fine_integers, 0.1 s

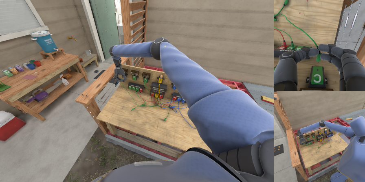R 978 -15 231, 4 -1 -100, 50 86 1, 0, tips 0 -13 158, 15 6 158, -15 13 160. Camera 140 -20 914, 68 -15 -72, -21 -98 0
97751,-1542,23133,8101,29933,-10,7,0,-1316,15773,1517,570,15797,-1517,1311,16016

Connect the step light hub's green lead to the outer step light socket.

98679,-2025,22977,8242,29803,-24,0,0,-212,15068,1517,13,15428,-1517,17,15390
